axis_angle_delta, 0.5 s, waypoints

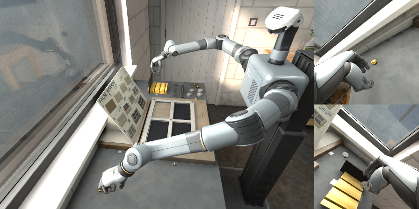R 670 -436 129, 0 0 -100, 100 0 0, 18, tips 17 30 123, 25 64 125, 6 64 125, -13 40 67. L 721 474 25, 2 0 -100, -97 -26 -2, 33, tips 17 -22 123, 26 -72 125, 6 -71 125, -13 -40 67. Base. Camera 487 860 718, 11 -81 -57, -99 -13 -1

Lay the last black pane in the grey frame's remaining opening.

right position: -0.1 0.0 0.1; gripper: 1.8; thumb: 0.0 -0.1 0.0; index: 0.0 0.1 0.0; middle: 0.0 0.0 0.0; ring: 0.0 0.0 0.0
left position: -0.1 0.0 0.1; rotation: -0.01 0.92 -0.40 0.4; gripper: 3.2; thumb: 0.0 0.0 0.0; index: 0.0 0.0 0.0; middle: 0.0 -0.1 0.0; ring: 0.0 0.0 0.1
base: 5.1 0.0 0.0
